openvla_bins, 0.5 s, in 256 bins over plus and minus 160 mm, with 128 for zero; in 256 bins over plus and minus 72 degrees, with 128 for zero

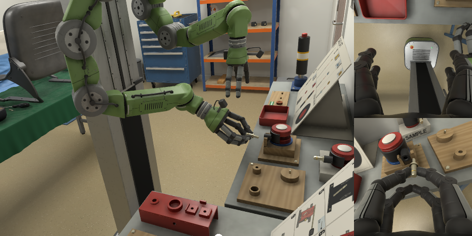R 228 63 922, 83 54 -14, -51 62 -60, 3, tips 19 -7 146, 18 11 146, -18 3 145, -18 -6 145. L 227 -116 1037, 11 90 43, -42 43 -80, 126, tips 18 74 147, 18 -74 147, -18 -74 147, -18 74 147. Base. Camera 536, -11 -90 -43

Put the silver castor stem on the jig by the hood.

131 130 132 106 117 128 0 128 124 131 128 133 133 128 132 134 128 124 134 128 128 128 128 128 128 255 128 128 128 128 128 128 128 128 128 128 128 128 128 128 128
